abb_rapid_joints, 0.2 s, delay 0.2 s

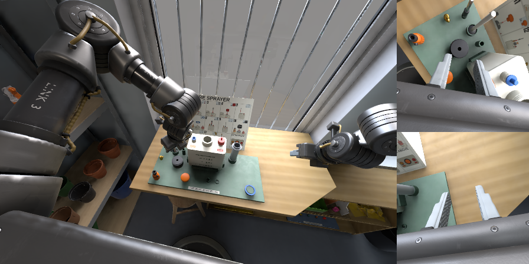R joints 114 51 -123 134 -63 -29 -12, 499 -321 232, 52 0 -86, 0 -100 0, 42. L joints 112 9 -125 122 -71 -8 69, 478 179 197, 27 24 -93, 77 -64 6, 38. Torso joints 791. Base. Camera 128 14 687, 67 12 -73, 18 -98 0
T_ROB_R: MoveAbsJ [114.4,50.6,-123.5,133.9,-62.8,-29.1,-12.4], vmax, fine, tool0;
T_ROB_R: g_MoveTo 42.2;
T_ROB_L: MoveAbsJ [112.3,9.0,-125.2,122.0,-70.7,-7.6,68.5], vmax, fine, tool0;
T_ROB_L: g_MoveTo 37.8;
Set_torso [791.3];
Set_base [0.0,0.0,0.0];

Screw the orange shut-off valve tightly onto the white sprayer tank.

T_ROB_R: MoveAbsJ [114.5,50.5,-123.5,134.0,-62.9,-29.0,-12.2], vmax, fine, tool0;
T_ROB_L: MoveAbsJ [108.1,15.5,-124.4,119.1,-71.2,0.8,96.1], vmax, fine, tool0;
